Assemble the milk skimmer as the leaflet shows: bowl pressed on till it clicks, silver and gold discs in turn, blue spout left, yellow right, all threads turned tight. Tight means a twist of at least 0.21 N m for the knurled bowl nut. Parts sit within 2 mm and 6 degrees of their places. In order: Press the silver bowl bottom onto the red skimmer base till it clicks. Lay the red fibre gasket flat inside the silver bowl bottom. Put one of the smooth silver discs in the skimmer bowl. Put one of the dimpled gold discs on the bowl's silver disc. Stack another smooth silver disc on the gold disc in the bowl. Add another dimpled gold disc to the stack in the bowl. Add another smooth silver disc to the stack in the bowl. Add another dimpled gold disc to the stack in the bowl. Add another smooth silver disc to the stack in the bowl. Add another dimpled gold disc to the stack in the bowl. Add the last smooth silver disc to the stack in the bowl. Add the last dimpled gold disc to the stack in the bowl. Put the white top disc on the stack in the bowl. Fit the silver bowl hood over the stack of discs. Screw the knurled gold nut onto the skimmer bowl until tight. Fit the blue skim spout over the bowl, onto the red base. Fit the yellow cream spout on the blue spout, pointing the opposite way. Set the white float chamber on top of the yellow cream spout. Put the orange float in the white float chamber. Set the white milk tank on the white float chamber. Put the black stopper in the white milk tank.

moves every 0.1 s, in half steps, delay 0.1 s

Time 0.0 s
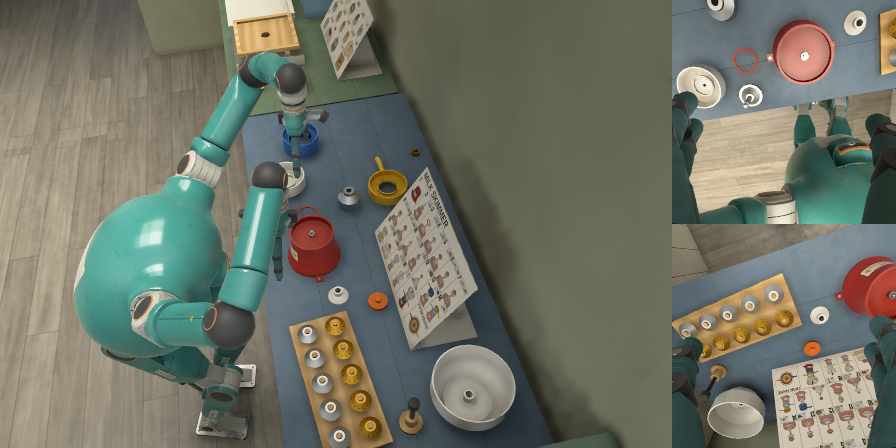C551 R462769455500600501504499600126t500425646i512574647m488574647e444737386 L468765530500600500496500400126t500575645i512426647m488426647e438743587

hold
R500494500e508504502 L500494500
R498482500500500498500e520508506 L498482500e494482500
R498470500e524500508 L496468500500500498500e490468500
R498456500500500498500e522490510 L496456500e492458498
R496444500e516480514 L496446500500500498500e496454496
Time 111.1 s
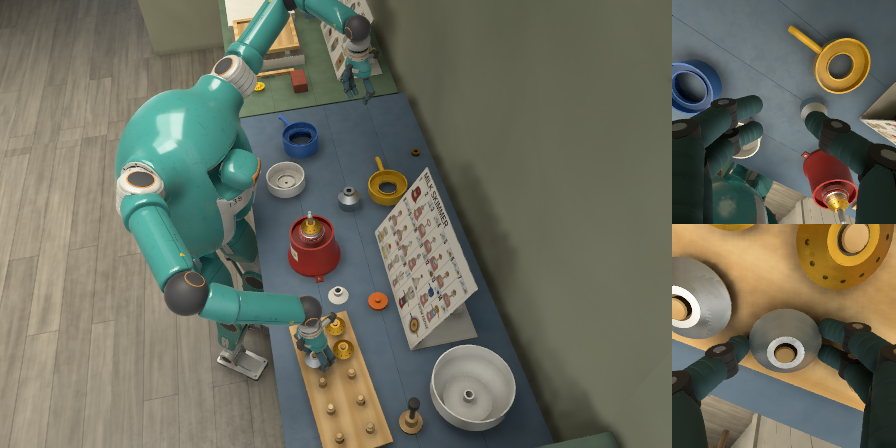C551 R476857428502600499573498432053t500464646i512535647m488535647e415755415 L509784607500600500567500426033t500526645i512475646m488476646e458729661

R500486500
Rm500498500
R500496502
Rm500498499
hold
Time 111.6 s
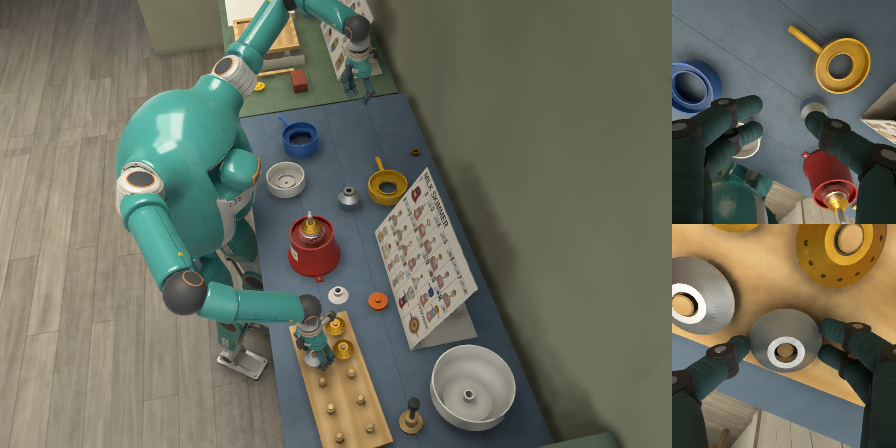C551 R476856428501600499573498432053t500465646i512535647m488535647e414754414 L509784607500600500567500426033t500526645i512475646m488476646e458729661

R500498500
R500484500e500484502
R500466502
R500450518500502500500
R498446538500506502500
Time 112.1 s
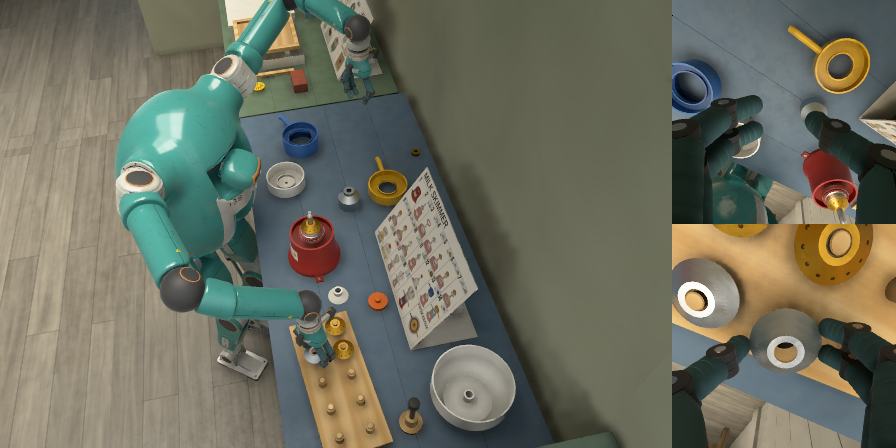C551 R476850428502600498573498432053t500465646i512535647m488535646e414751414 L509784607500600500567500426033t500526645i512475646m488476646e458729661

R498438564500506502500
R496436588500506502500
R496438600500508500500e520458520
R496440604502508500500e526458526
R496440604502508502500e532462530
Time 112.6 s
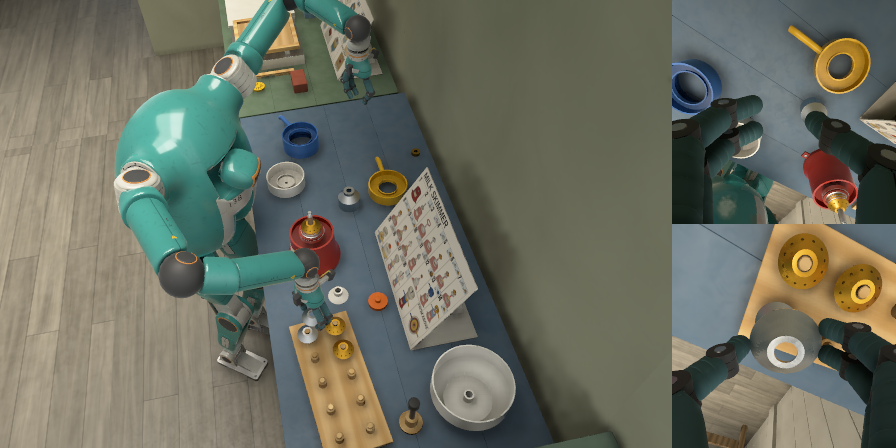C551 R475834449502600499568498427053t500465646i512535647m488535646e416741417 L509784607500600500567500426033t500526645i512475646m488476646e458729661

R494442606500508502500e536466534
R496442608500508502500e540466540
R496440608502508500500e540464546
R496444608502508502500e542466552
R496446608500508502500e544466558
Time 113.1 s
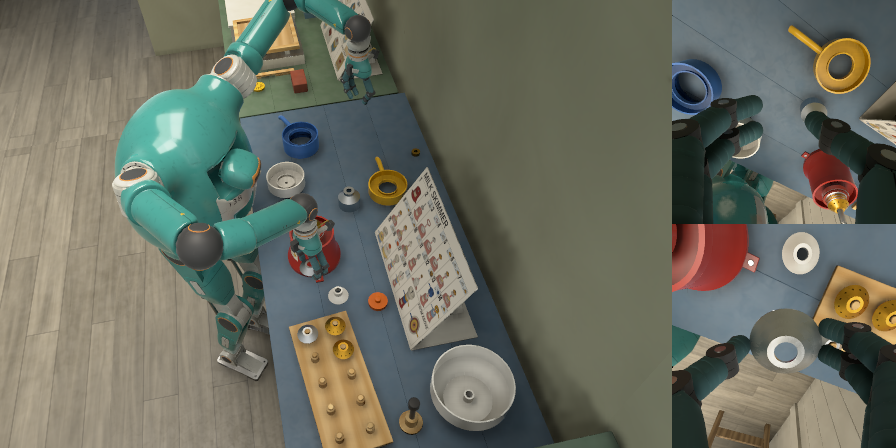C551 R474818479501600499563499422053t500465646i512535647m488535646e425731427 L509784607500600501567500426033t500526645i512475646m488476646e458729661

R496448608500508500500e544466564
R496450610500508500500e542470568
R496458610500508500500e540474574
R498472604502508502500e538482576
R498506576502506502500
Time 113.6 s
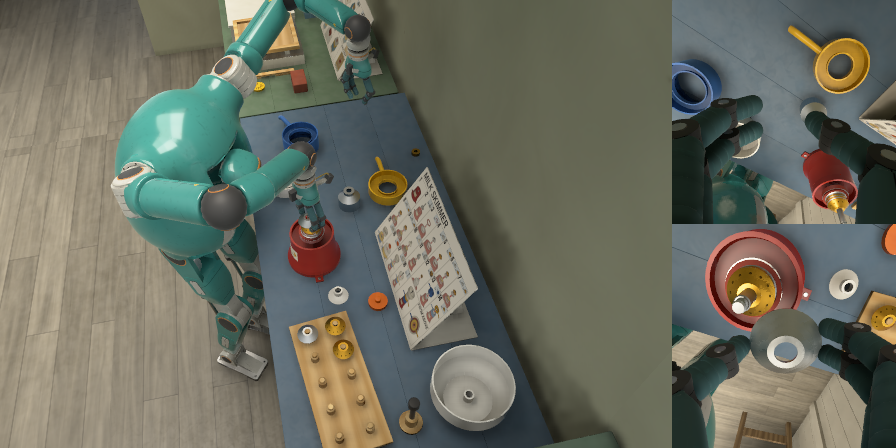C551 R473806506501600499557499418053t500465646i512535647m488535646e437722445 L509784607501600500567500426033t500526645i512475646m488476646e458729661

R498536546502506500500
R500544518
R500536504
R500522500
hold
